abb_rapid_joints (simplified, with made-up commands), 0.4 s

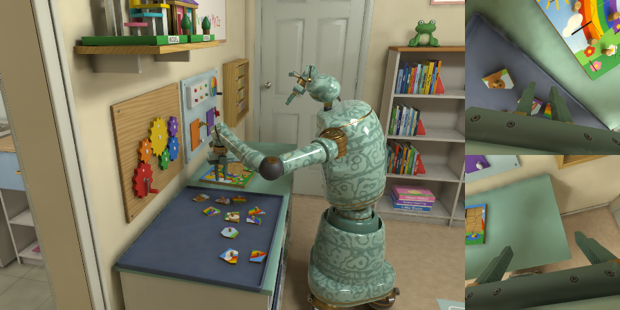R joints 100 96 -23 131 157 -132 88, 391 -397 298, 56 0 -83, 1 -100 0, 110. L joints 97 47 -60 88 133 -140 30, 610 317 83, 0 1 -100, -87 -50 -1, 26. Torso joints 129. Base. Camera 214 1615 686, 24 -91 -34, -97 -25 -1
T_ROB_R: MoveAbsJ [100.1,95.6,-22.7,130.6,156.9,-131.8,87.8], v10, fine, tool0;
T_ROB_R: g_MoveTo 110.0;
T_ROB_L: MoveAbsJ [96.7,47.4,-60.5,87.7,132.8,-139.9,29.8], v10, fine, tool0;
T_ROB_L: g_MoveTo 26.1;
Set_torso [128.9];
Set_base [0.0,0.0,0.0];

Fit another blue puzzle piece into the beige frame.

T_ROB_R: MoveAbsJ [99.9,95.5,-22.4,130.6,157.1,-132.1,88.1], v10, fine, tool0;
T_ROB_L: MoveAbsJ [93.2,56.2,-54.6,82.2,131.1,-140.9,15.8], v300, fine, tool0;
Set_base [0.0,0.1,0.0];
